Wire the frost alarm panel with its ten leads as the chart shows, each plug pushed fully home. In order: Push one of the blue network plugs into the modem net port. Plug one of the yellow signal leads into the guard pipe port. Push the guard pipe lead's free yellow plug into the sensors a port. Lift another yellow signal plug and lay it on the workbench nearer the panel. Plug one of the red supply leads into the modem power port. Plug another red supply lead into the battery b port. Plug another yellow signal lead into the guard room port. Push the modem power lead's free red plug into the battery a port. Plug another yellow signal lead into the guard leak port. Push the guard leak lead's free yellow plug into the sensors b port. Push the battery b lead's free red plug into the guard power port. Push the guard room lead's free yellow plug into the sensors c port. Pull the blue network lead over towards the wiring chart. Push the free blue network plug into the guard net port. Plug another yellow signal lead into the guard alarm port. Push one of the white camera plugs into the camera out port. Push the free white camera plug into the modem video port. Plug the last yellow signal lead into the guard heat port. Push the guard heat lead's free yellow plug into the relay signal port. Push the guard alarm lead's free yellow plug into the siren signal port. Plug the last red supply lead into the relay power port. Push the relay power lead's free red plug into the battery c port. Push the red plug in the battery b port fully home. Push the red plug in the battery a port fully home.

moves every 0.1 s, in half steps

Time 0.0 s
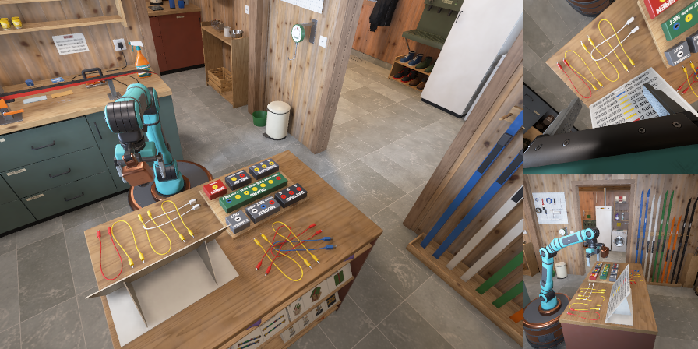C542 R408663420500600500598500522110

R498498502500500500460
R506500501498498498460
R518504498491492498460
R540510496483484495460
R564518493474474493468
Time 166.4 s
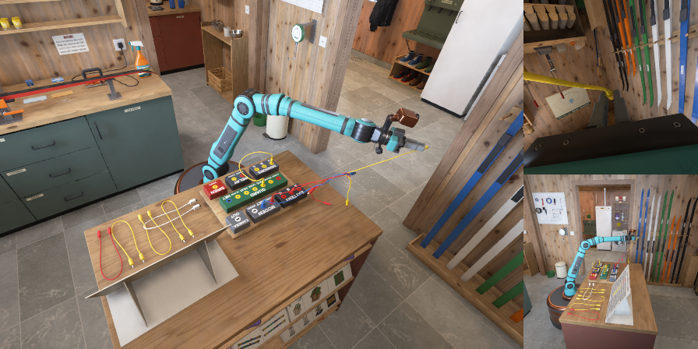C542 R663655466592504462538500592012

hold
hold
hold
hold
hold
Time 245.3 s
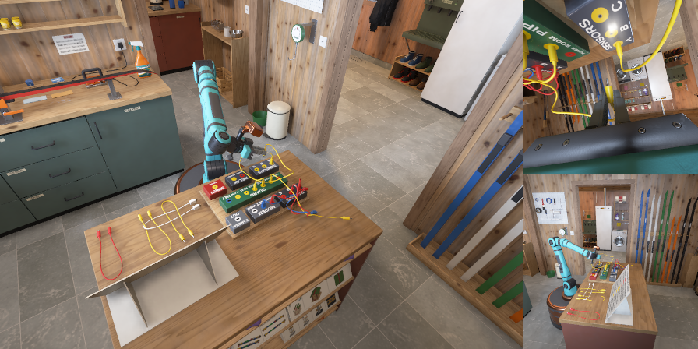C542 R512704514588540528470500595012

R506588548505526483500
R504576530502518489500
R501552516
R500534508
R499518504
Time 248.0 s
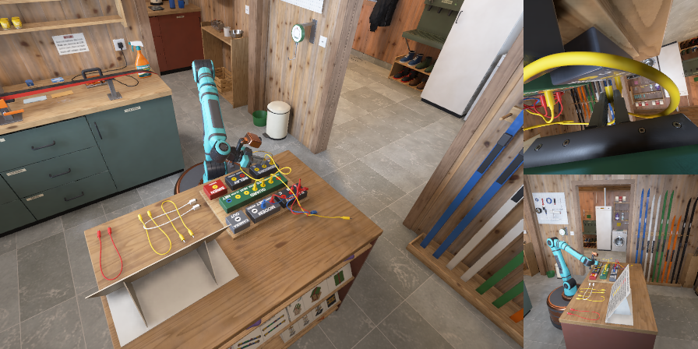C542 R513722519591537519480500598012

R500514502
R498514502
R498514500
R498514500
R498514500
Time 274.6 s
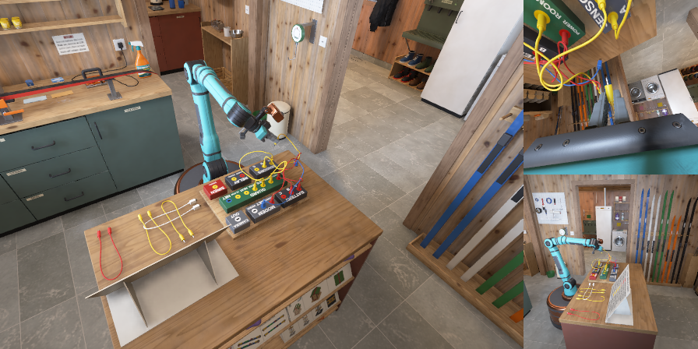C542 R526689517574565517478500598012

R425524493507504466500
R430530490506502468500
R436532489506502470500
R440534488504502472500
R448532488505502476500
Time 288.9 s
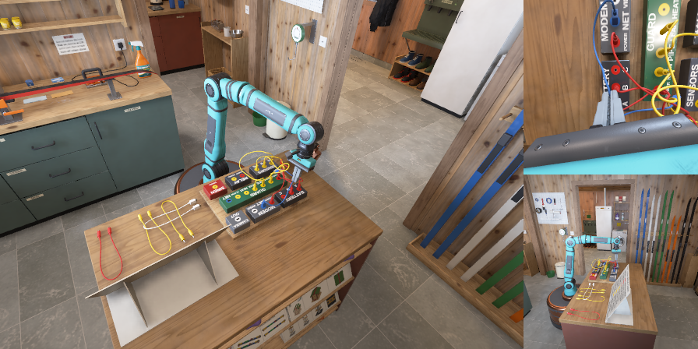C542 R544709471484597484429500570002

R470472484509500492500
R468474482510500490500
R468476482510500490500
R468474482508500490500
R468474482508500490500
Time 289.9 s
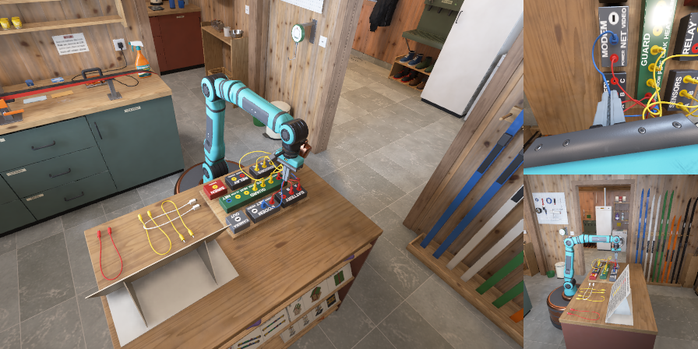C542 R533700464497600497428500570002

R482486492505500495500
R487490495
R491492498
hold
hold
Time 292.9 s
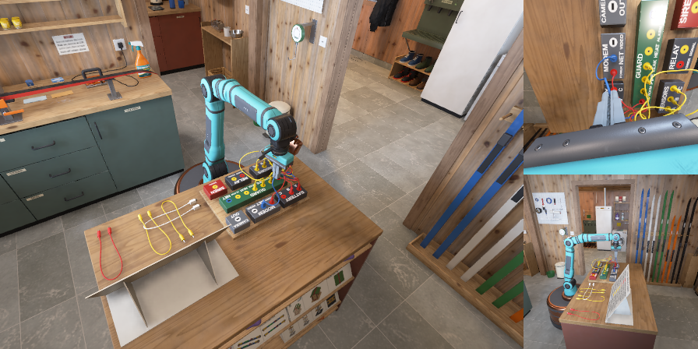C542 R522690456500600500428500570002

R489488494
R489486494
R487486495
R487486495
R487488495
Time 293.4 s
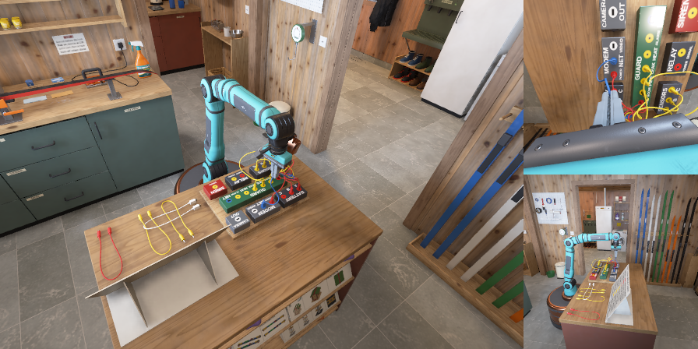C542 R520688455500600500428500570002

hold
R493494497
hold
hold
hold
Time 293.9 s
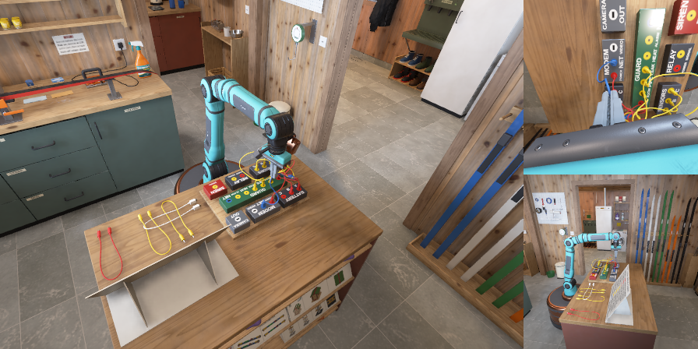C542 R519688454500600500428500570002

hold
hold
hold
R494492499
R491488498
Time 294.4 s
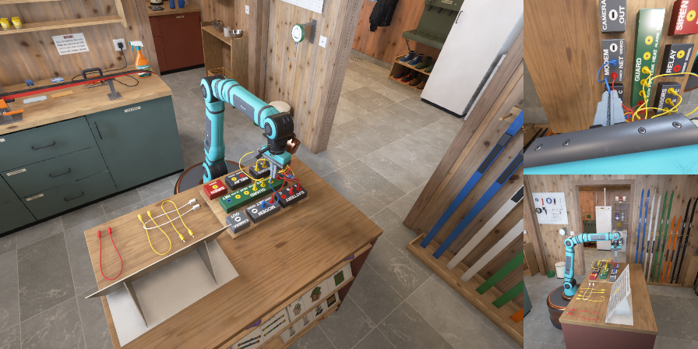C542 R519687454500600500428500570002

R489486496
R489486496
R487486497
R487486497
R487486497
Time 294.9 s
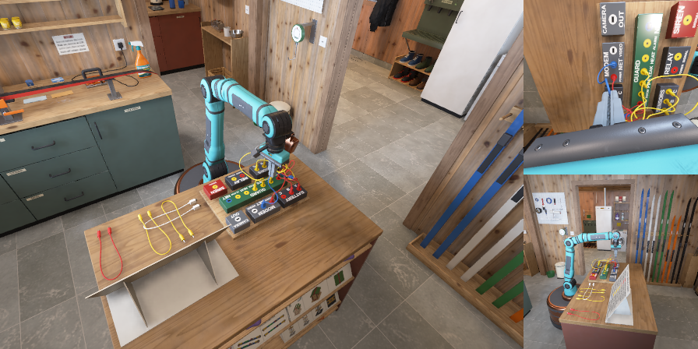C542 R517685453500600500428500570002

R489486496
R489486496
R487486495
R487486495
R487486497
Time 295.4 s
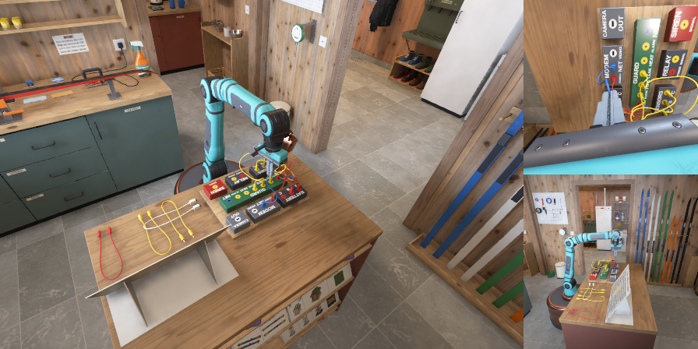C542 R515683451500600500428500570002

R487486497
R487484497
R487484497
R487484497
R489484496500500500500
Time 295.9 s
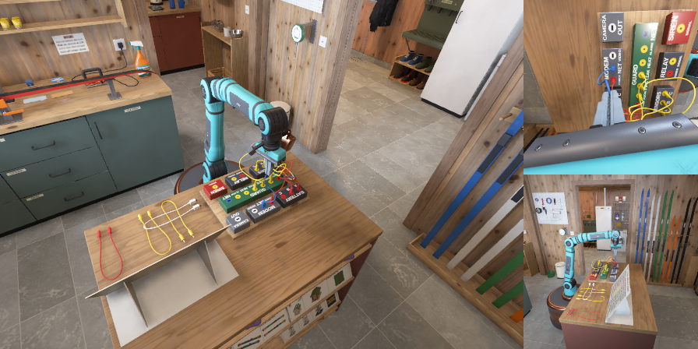C542 R513681451500600500428500570002

R489484494
R489486494
R487486497
hold
hold
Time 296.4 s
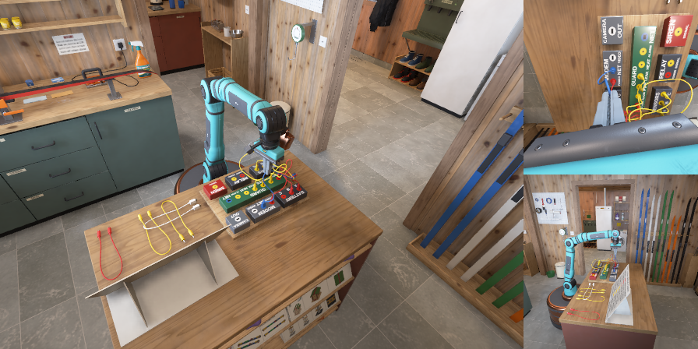C542 R512679450500600500428500570002

hold
hold
hold
hold
hold
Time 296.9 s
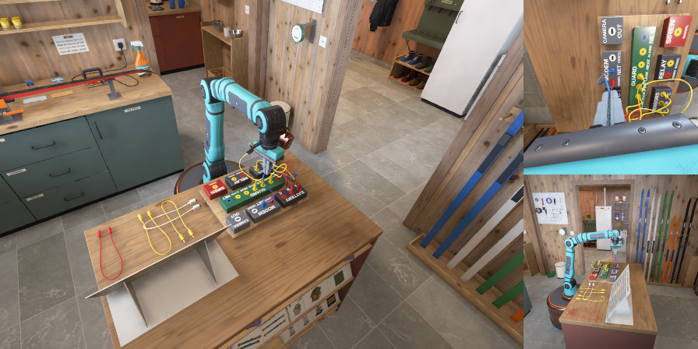C542 R512679450500600500428500570002

hold
hold
hold
R496494499
R493492495
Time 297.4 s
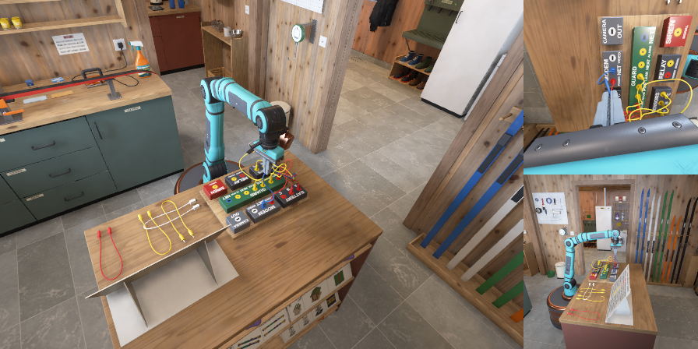C542 R511679449500600500428500570002

R490492492
R488492490
R488492490
R488490490
R488490490
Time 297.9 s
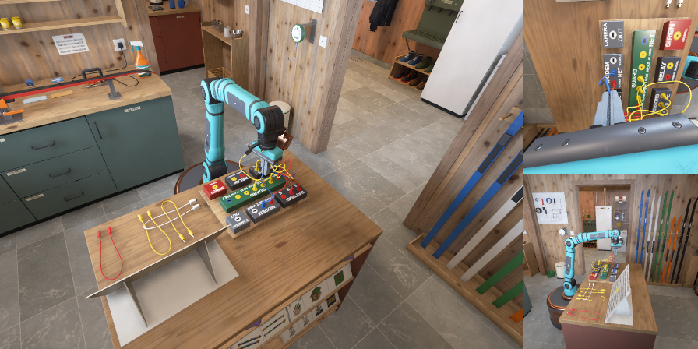C542 R510678447500600500428500570002

R487490488
R487490488
R488492490
R490492492
hold
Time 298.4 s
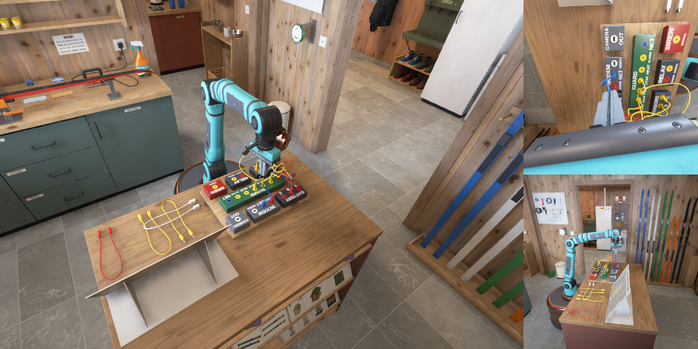C542 R508677445500600500428500570002

hold
hold
hold
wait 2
R496496499
R491496496
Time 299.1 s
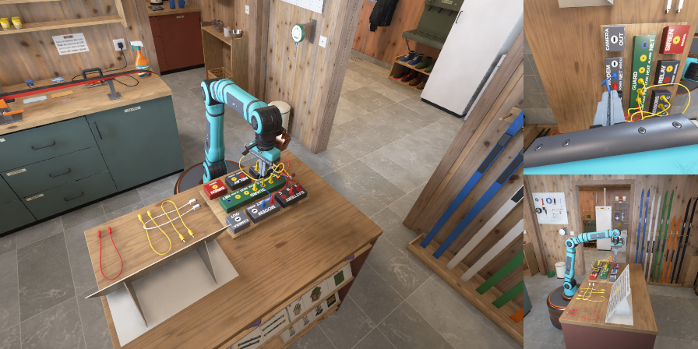C542 R508677445500600500428500570002

R488498492
R486498493
R486498493
R486496493
R486496491
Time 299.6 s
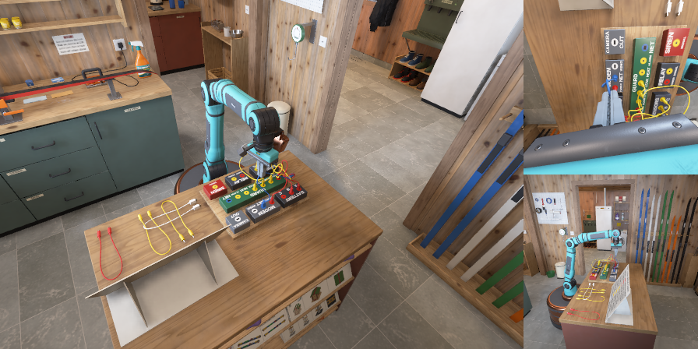C542 R506677443500600500428500570002

R486496491
R486496491
R486496491
R486496491
R486498491
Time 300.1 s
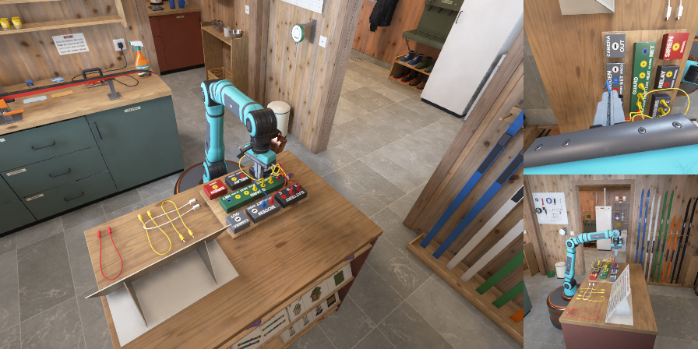C542 R504677441500600500428500570002

R486498491
R486498493
R486498493
R486498493
R489498494
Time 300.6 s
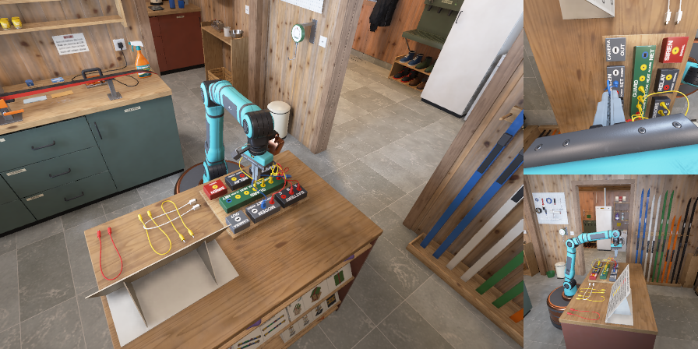C542 R501677439500600500428500570002

R493498495
hold
hold
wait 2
R494498499
R489500498
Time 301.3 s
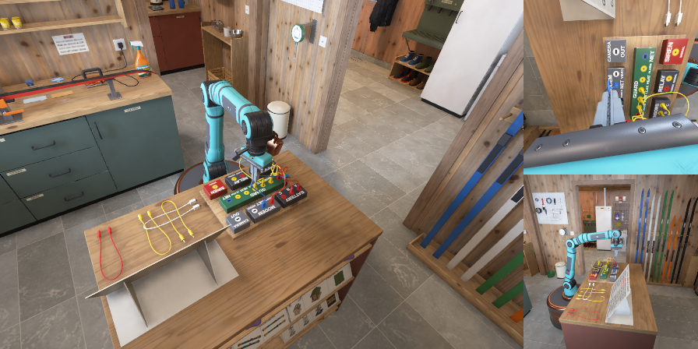C542 R500677438500600500428500570002

R487502495
R485502495
R484502493
R487502495
R487502495
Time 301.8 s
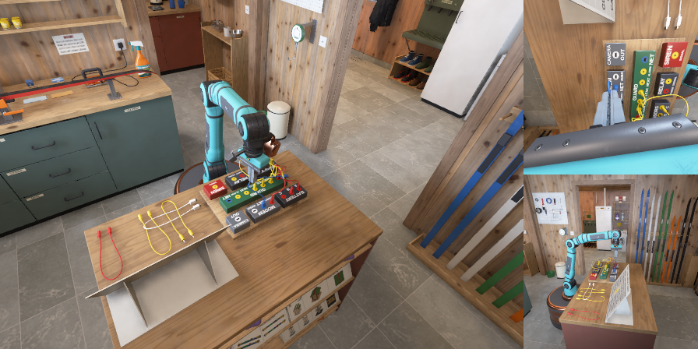C542 R498678436500600500428500570002

R487502495
R487502495
R484502493
R484502493
R484502493
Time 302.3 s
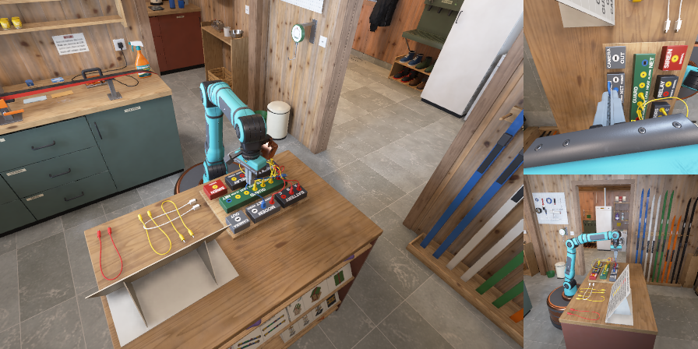C542 R495679435500600500428500570002

R487500495
R487500495
R487502495
R487502495
R487502495
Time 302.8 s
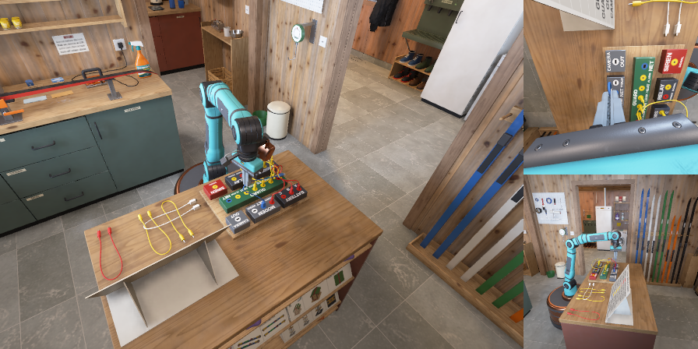C542 R493680433500600500428500570002

hold
hold
hold
hold
R498498500
R496500499
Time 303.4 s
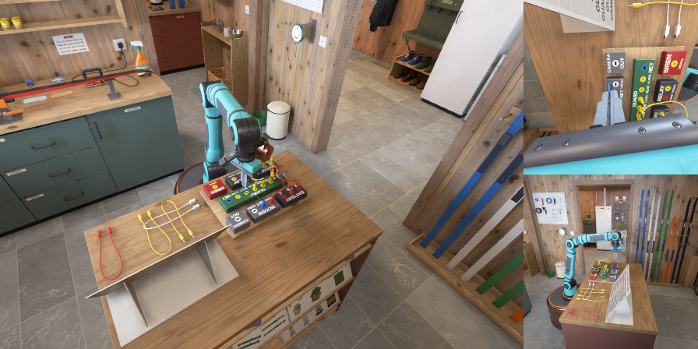C542 R492680433500600500428500570002

R493504495
R491506494
R490506492
R490506492
R490506492
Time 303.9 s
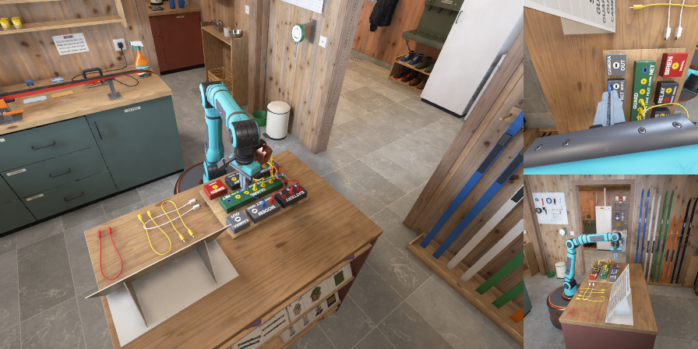C542 R490682431500600500428500570002

R490506492
R492506491
R492506493
R492506493
R491506494
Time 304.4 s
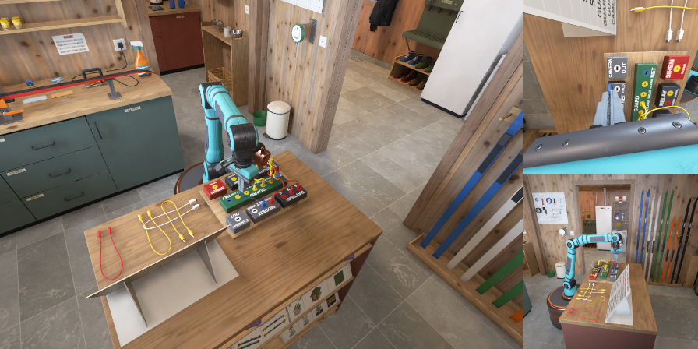C542 R489684429500600500428500570002

R490506492
R490506492
R490506492
R490506492
R490506492
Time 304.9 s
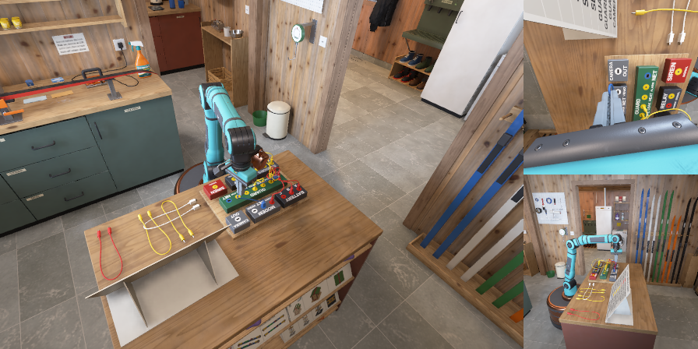C542 R488685428500600500428500570002

R490508492
R492508491
R492508493
R492506493
R490506492
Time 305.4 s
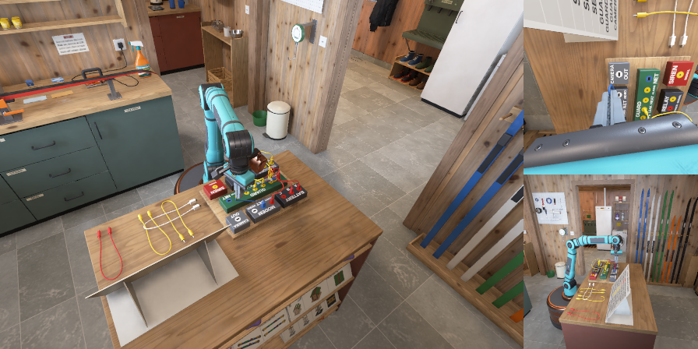C542 R486688425500600500428500570002

R490506492
R490508492
R492508491
R492506491
R492506491
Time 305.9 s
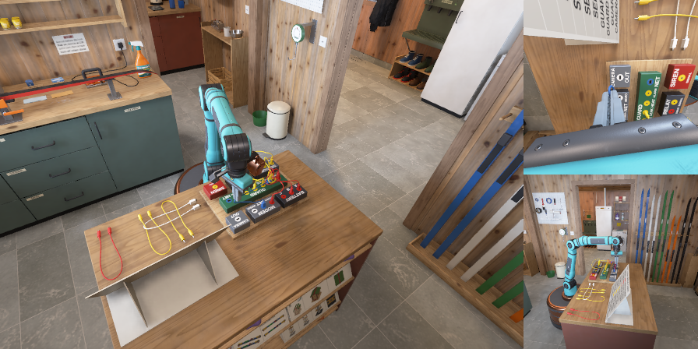C542 R484690423500600500428500570002

R490506492
R490506492
R490506492
R490506492
R491506494
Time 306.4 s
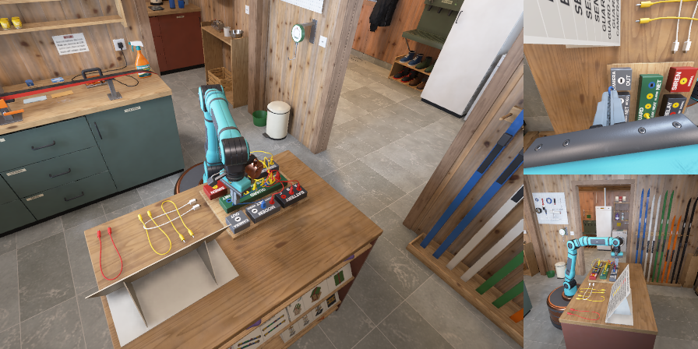C542 R483691421500600500428500570002

R491506494
R490506492
R492506491
R492506491
R492504493
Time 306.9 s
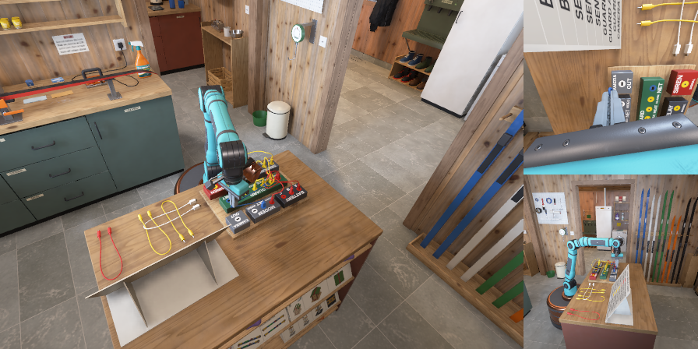C542 R481693420500600500428500570002

hold
hold
hold
hold
R502498498
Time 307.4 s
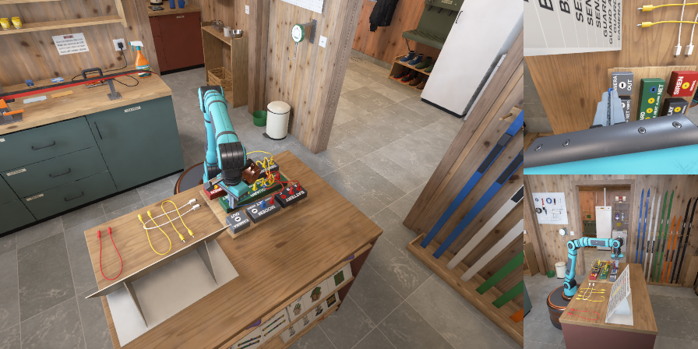C542 R481694419500600500428500570002

R503502495
R507504492
R506506491
R506506491
R506506491
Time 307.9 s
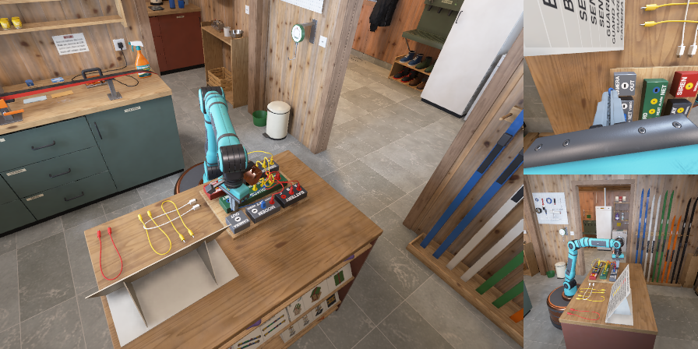C542 R482696417500600500428500570002

R509506492
R509506492
R509506492
R507506492
R507506492
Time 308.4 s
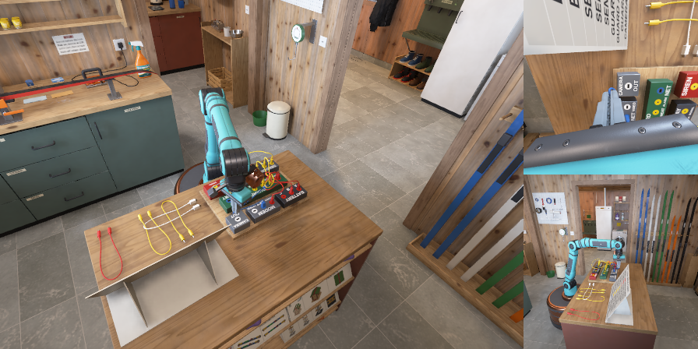C542 R484697415500600500428500570002

R507506492
R507506492
R507506492
R507506492
R506506491
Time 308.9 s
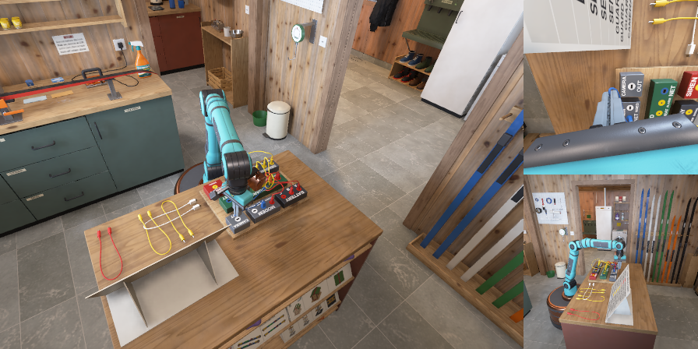C542 R485699414500600500428500570002

R506506491
R506506491
R509506492
R509506492
R509506492
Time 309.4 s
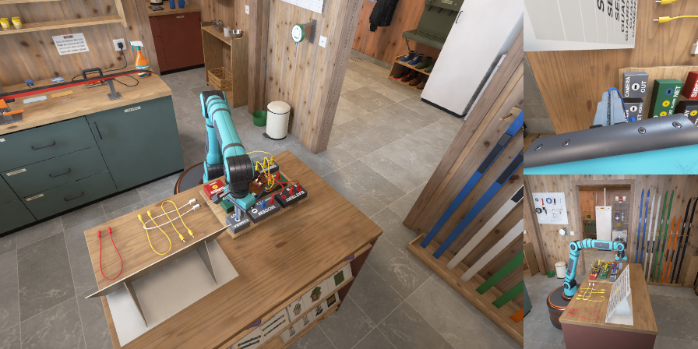C542 R487701412500600500428500570002

R506506491
R507504492
R507504492
R507504492
R506506491
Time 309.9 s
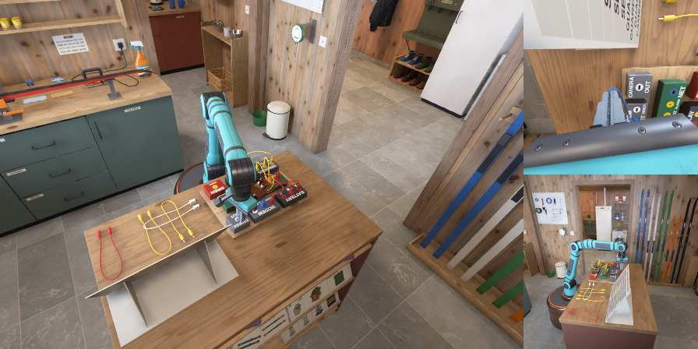C542 R489703410500600500428500570002

R506506491
R509506492
R509506492
R509506492
R507506492
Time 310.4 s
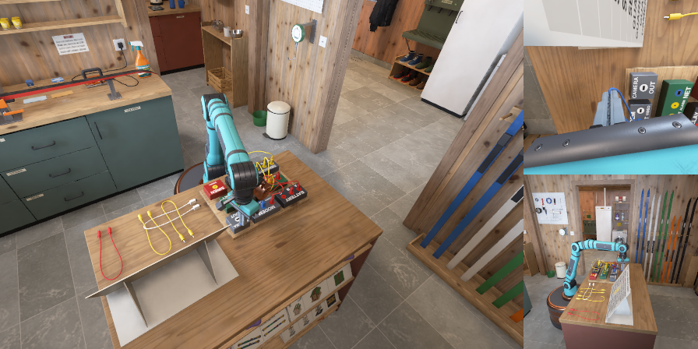C542 R491705408500600500428500570002

R507506492
R507506492
R506506491
R506506491
R506506491
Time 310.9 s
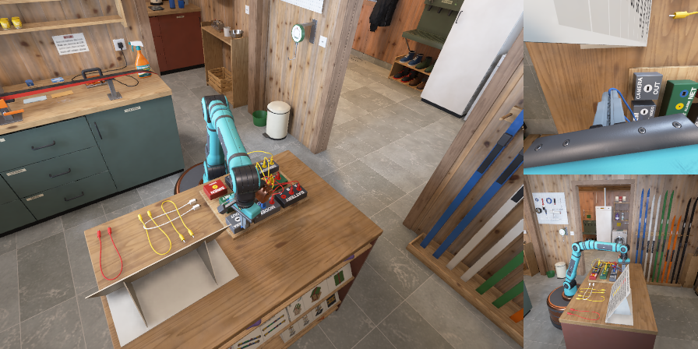C542 R492707406500600500428500570002

R506506491
R508506490
R508506490
R506506491
R507504492
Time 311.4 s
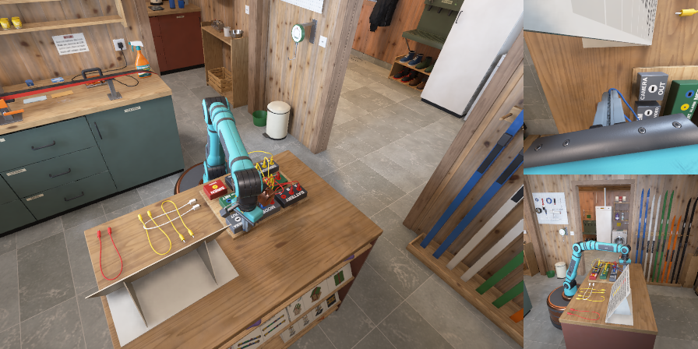C542 R494709404500600501428500570002

R496494503
hold
hold
hold
hold
hold
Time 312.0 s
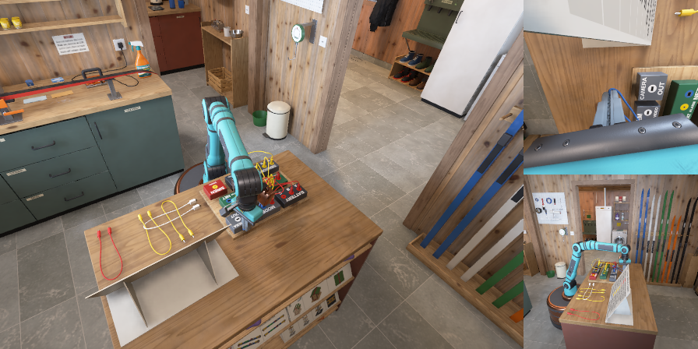C542 R494708405500600500428500570002

R497498513
R498498529
R497500552
R498502570
R498502570
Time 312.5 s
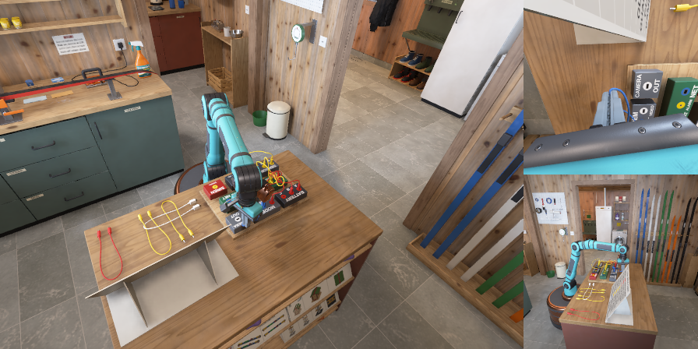C542 R493709411500600500428500570002

R500502559
R500500537
hold
hold
hold
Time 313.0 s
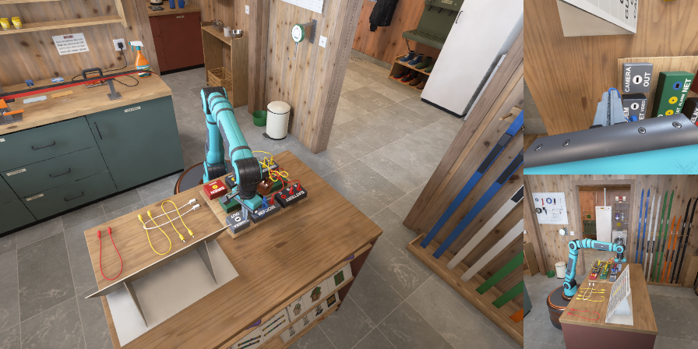C542 R493709418500600500428500570002

hold
hold
R500498502
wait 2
R506492507
R511486514
R523476524
R533468532
R548456543
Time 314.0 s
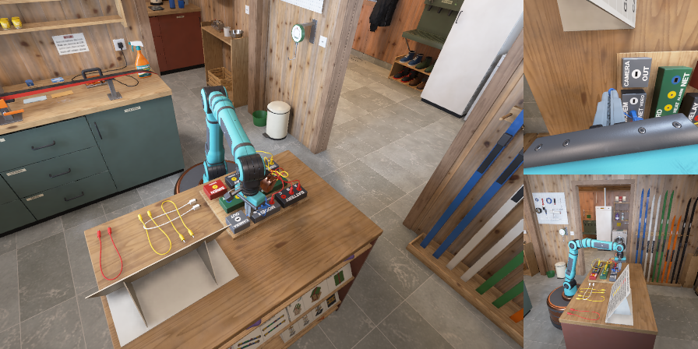C542 R497707421500600500428500570002

R558446551
R566438560
R569436563
R569434563
R566436562
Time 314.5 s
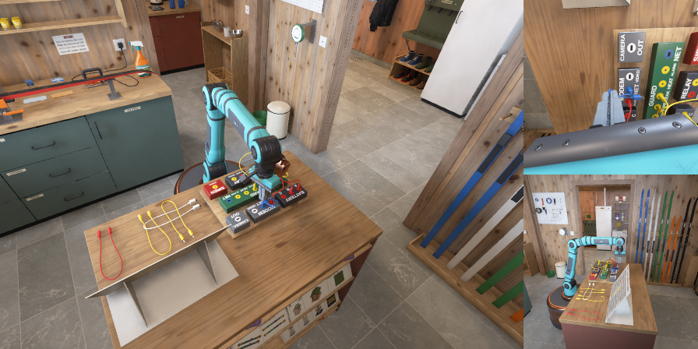C542 R510695433500600500428500570002

R555436558
R545436556
R532436553
R520436547
R513440542
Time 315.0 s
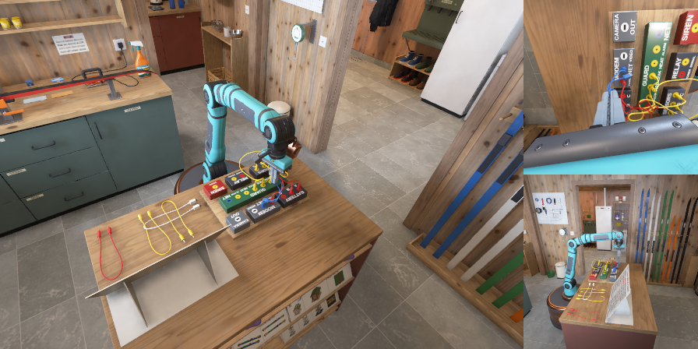C542 R519682444500600500428500570002

R507446535
R505454525
R507464513
R510476500
R516488488
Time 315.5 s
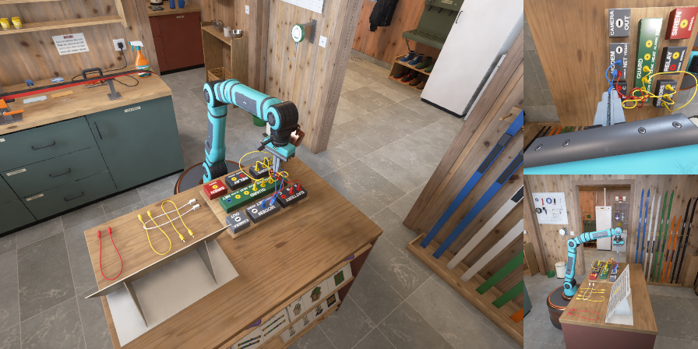C542 R521674448500600500428500570002

R518498480
R519502474
R519506472
R518508470
R518510470
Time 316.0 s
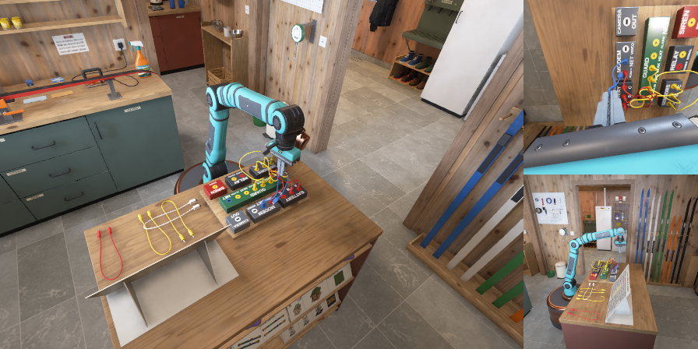C542 R525675442500600500428500570002

R516512470
R516514470
R516516470
R517516472
R515516472
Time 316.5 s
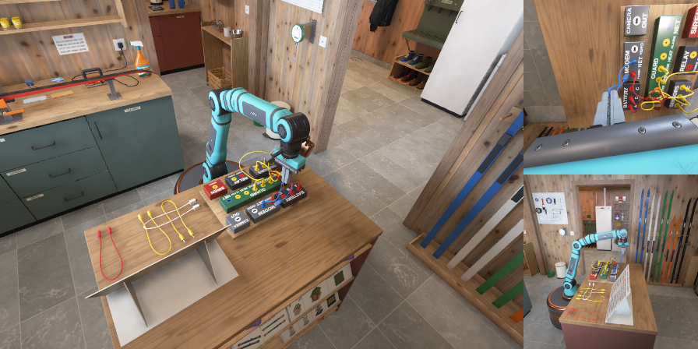C542 R529678436500600500428500570002

R515516472
R513514473
R511512475
R510512479
R507508486
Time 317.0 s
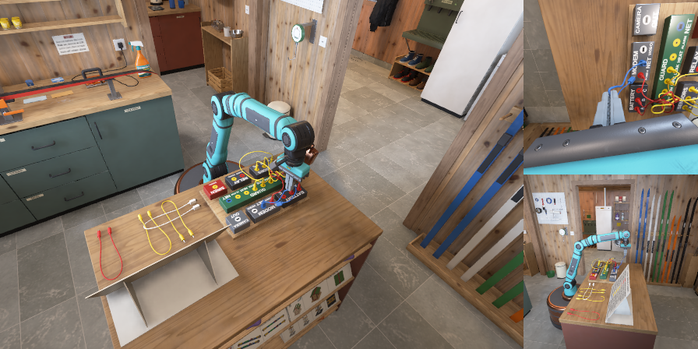C542 R532682430500600500428500570002

R504502491
R501500496
hold
hold
hold
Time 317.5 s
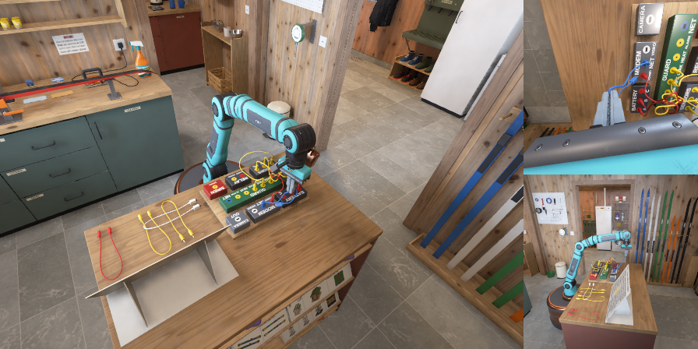C542 R533682429500600500428500570002

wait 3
R496498501
hold
hold
R496496503502506498500
R496496503505516495500
